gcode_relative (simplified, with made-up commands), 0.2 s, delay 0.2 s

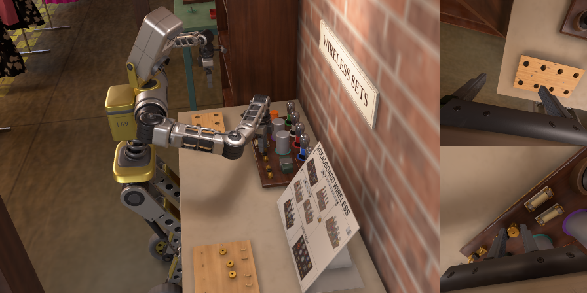R 476 -47 62, 0 -9 -100, 46 89 -8, 30. L 289 370 192, 0 0 -100, 0 -100 0, 110. Base. Camera 241 -1636 1216, 3 82 -58, 99 -9 -7

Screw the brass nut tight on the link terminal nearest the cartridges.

T1 G91 G1 X0.2 Y-0.4 Z-0.4 A0.4 B2.3 C25.8 S30.4
